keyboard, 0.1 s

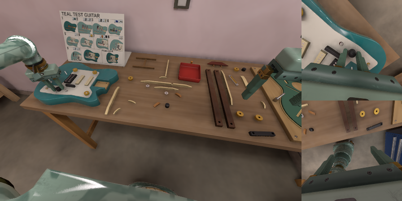R 317 239 198, 0 100 0, 98 0 -17, 110. L -475 435 423, 0 100 0, -95 0 -30, 28. Base. Head 10 52. Camera 1360, 0 79 62, 100 0 0

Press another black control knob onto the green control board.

L> d3 r12 s1
